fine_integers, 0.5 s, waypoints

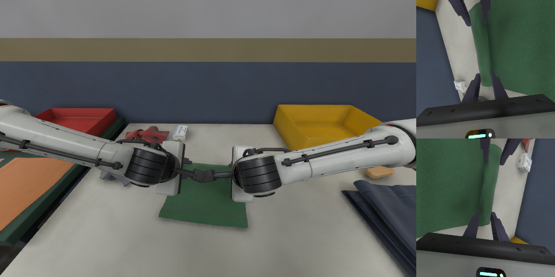R 514 -80 54, 68 2 -73, 73 -7 68, 30. L 530 72 53, 66 -16 -73, -73 8 -68, 31. Base. Head 0 36. Camera 158 0 446, 81 0 -58, 0 -100 0
51375,-8033,5401,18557,17413,7462,3045,53011,7161,5301,-16920,19496,-8223,3053,0,0,0,10,6208

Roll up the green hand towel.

52794,-8190,6773,20796,19209,5113,3534,54394,7039,6673,-18926,21476,-5486,3543,11,-2,0,-3,6208
